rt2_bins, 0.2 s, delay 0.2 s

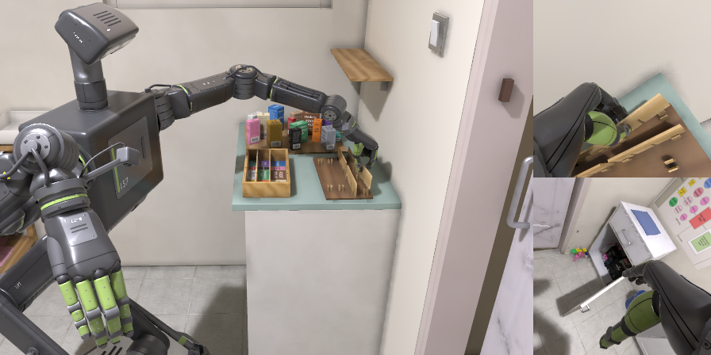R 319 -442 264, -1 -1 -100, 79 -62 0, 96, tips 15 -12 123, 21 106 124, 4 106 125, -13 107 122, -28 104 102. L 593 510 69, 0 0 -100, -94 -34 0, 0, tips 14 -39 124, 20 -55 126, 3 -54 127, -10 -40 66, -21 -39 60. Base. Camera 663 -855 708, -24 86 -45, 96 27 0

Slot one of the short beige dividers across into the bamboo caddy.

0 128 128 127 128 128 128 0 128 128 128 128 128 128 128 128 128 128 128 128 128 128 128 121 117 139 128 127 156 254 128 128 128 128 128 128 128 128 128 128 128 128 128 128 128 128 128 128
